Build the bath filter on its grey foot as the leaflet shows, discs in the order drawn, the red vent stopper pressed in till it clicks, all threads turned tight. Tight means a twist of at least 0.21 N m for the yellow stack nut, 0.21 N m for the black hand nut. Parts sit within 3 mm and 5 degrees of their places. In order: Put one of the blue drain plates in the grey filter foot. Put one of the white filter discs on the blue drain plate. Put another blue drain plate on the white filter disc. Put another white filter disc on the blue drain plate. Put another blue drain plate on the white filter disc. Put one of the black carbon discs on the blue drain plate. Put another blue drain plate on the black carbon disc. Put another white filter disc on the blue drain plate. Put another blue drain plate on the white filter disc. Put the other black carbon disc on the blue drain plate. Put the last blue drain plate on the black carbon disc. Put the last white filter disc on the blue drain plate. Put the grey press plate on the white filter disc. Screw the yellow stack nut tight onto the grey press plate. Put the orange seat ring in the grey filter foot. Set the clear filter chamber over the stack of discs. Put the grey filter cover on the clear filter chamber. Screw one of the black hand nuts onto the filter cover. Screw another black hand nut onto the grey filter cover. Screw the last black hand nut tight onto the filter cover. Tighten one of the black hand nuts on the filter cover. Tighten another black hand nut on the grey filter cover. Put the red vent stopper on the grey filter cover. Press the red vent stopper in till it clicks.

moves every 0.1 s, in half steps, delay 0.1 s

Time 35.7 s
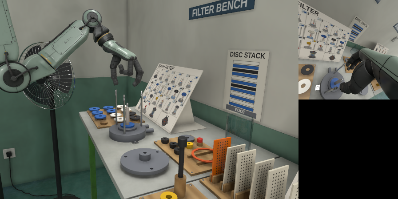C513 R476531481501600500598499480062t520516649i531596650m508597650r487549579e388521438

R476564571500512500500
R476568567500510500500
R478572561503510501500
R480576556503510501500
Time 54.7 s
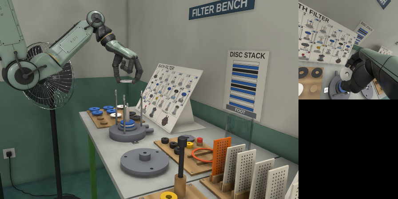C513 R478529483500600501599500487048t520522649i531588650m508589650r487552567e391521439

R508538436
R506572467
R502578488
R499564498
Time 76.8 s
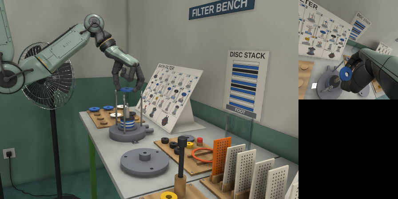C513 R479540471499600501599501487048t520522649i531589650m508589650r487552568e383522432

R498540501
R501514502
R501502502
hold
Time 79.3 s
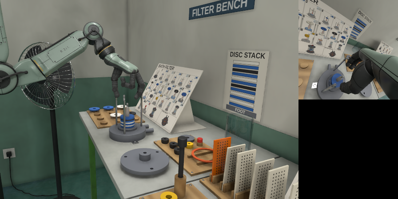C513 R479536472501600501599499487062t519516649i531597650m508597650r487549579e385522434

R470510578499512503500
R466544588499512503500
R467558586500512500500
R469564580500512500500
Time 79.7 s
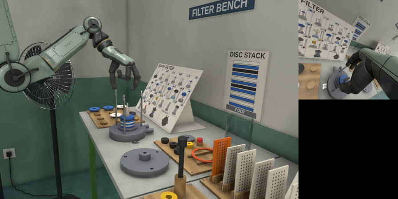C513 R473539488500600499598500478062t519516649i531597650m508597650r487549579e387521438

R470568578503512501500
R470568578503512501500
R470568578500510500500
R470568578500510500500
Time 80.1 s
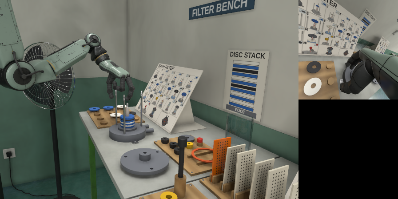C513 R466555506500600499595500469062t519516649i531597650m508597650r487549579e389520445

R470568573503510501500
R474556563503508501500
R482542549502506499500
R489522526502504499500
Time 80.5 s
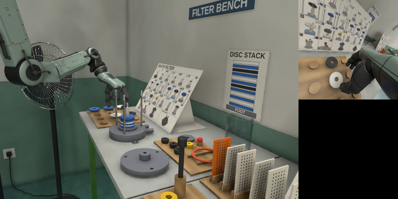C513 R460568521500600499593499462062t519516649i531597650m508597650r487549579e391518454

hold
hold
hold
R502518499501500502500
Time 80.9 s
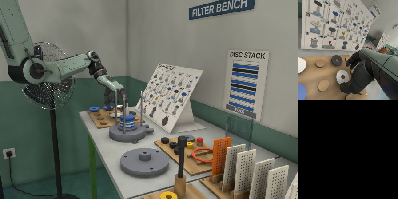C513 R459570523501600500592499461062t519516649i531597650m508597650r487549579e391518454

R502536499
R502538499501498502500
R502530499t500502500i500498500m500498500
R501518497500500500500t500505500i500495500m500494500
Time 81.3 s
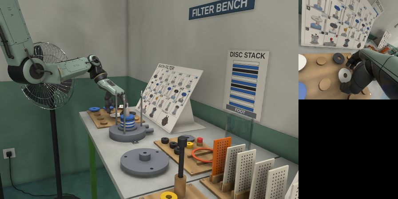C513 R460577523499600500592501462062t519516649i531597650m508597650r487549579e391518454

R499508498t500509500i500491500
Rt500505500i500495500m500494500
R500502500t500499500i500494500m500494500
R500500500t500502499i499498499m500498499
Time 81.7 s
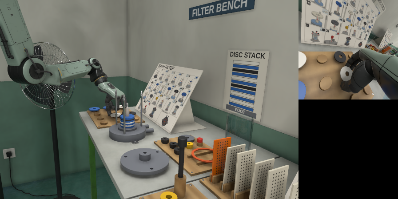C513 R460579523499600500592501461051t519521649i531591650m508591651r487549579e391518454

R500494500t501508499i499496499m500497498r500500498
R499470498t501516498i499496499m500497498r500500496
R503442492m500495498
R511424474500496500500i500494499m500494499r500500496
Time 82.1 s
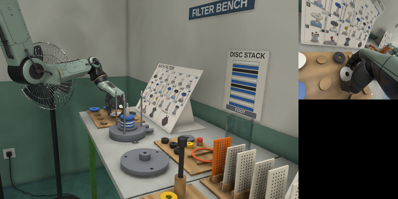C513 R460574523499600500592501462049t519521649i531590650m508590649r487549577e391519453

R518418455500494500500r500500497
R523422441500492500500r500500497
R526426433498490501500r500501497
R526430428498490501500
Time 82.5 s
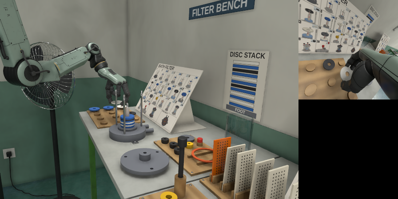C513 R464557512500600501594501466049t519522649i531589650m508590650r487549573e389520446

R528432427498490501500r500501497
R530436427498490501500
R531438424500488500500r500501497
R531440420499488498500
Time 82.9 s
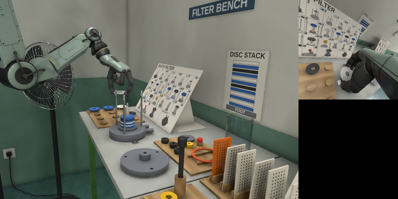C513 R470541496499600501597501474049t519522649i531589650m508590650r487550570e388521440

R531444420497490499500
R532454417498490501500t502513498r499501499
R533472419498488501500
R525520440499492498500
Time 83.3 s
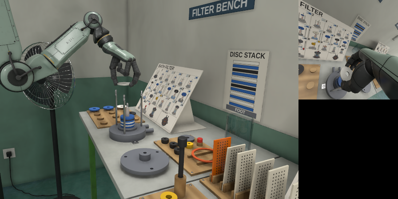C513 R477530478499600501599501483049t519522649i531589650m508590650r486551568e389521437

R514566466499496498500
R505576485
R499564498
R499538503
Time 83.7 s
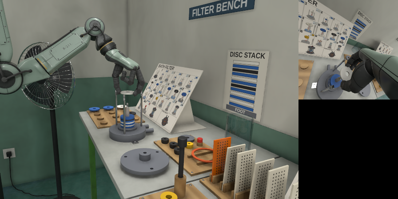C513 R479542471498600500599502487048t520522649i531590650m508590650r486552567e382522432

hold
hold
hold
R498518501
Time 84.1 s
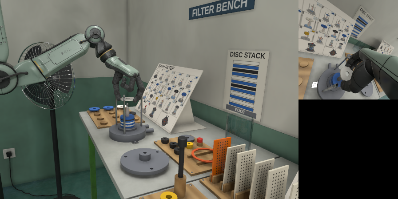C513 R479545471499600500599501486048t520522649i531590650m508590650r486552567e381522431

R496540502
R498558501
R499564498t500509499i499495500m500495499
R499556498t500503500i500498500m500498500
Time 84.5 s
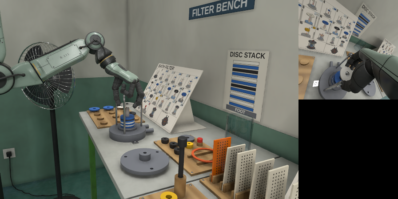C513 R479555471499600500599501486049t520522649i531590650m508590650r486552567e377522429

R500538500t500499500i500501500m500501500
R498520501
R498508501i500501500m500501500
R500502500t500499500i500501500m500501500
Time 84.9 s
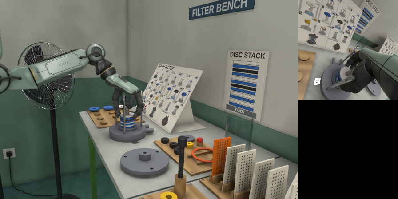C513 R479562471499600500599501486052t520520649i531591650m508591650r486552567e376522428

Rt500497500i500503500m500503500
Ri500503500m500504500
Rm500503500r500499501
R500494500m500501500r500498506
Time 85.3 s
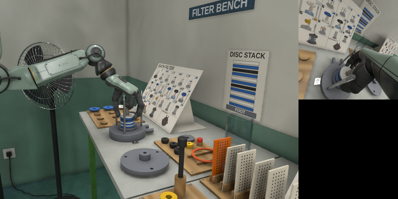C513 R479563471499600500599501486057t519518649i531594650m508595650r486552567e376522428

R500468500t500498500i499502500m500502500
R500438500r501499506
R500416500r501499506
R500402500i500501500r501499506
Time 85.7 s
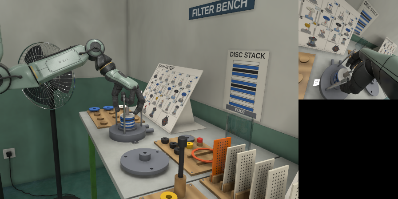C513 R479553471500600500599500486061t519516649i531596650m508597650r486549574e378522430

R500396504
R495402513
R482436545498502501500
R470476578498506501500
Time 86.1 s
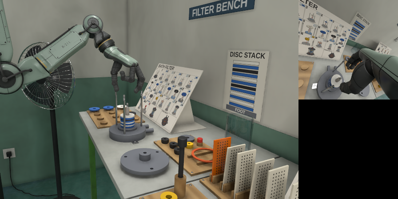C513 R478532473500600501599500486062t519516649i531596650m508597650r487549579e387521435

R463510594498508501500
R461530592501508502500
R462540590501506502500
R463544587501506502500
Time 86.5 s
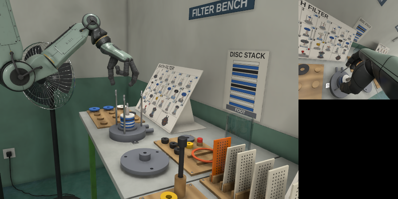C513 R470535493500600500598500480062t519516649i531596650m508597650r487549579e389521441

R463546587503506501500
R463548587502506499500
R465548586502504499500
R465548586501504502500
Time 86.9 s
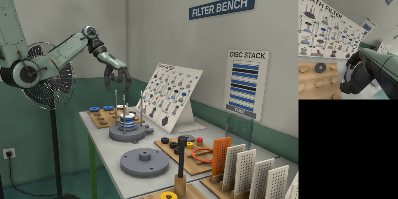C513 R462545513500600499597499475062t519516649i531596650m508597650r487549579e390520449

R465548586503506501500
R465548586502506499500
R464548585502506499500
R462548585503506501500
